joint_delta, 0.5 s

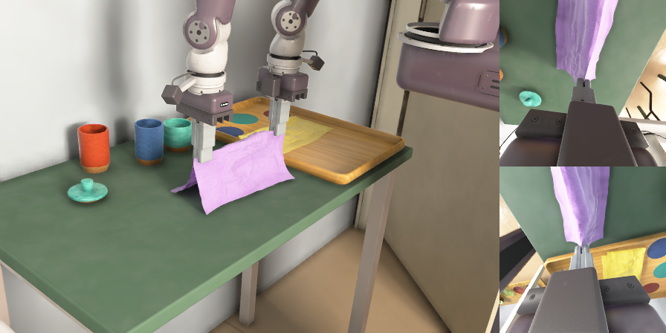R joints -42 53 23 77 1 25 -46, 393 108 103, 1 2 -100, 100 -7 1, 2. L joints 20 41 36 90 2 13 -116, 407 317 102, 1 0 -100, -100 7 -1, 2. Torso joints 834. Base. Camera -195 955 480, 56 -72 -41, -77 -63 6

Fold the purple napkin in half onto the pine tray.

R529317543673498475468501 L432335515648498507575501 B500500500
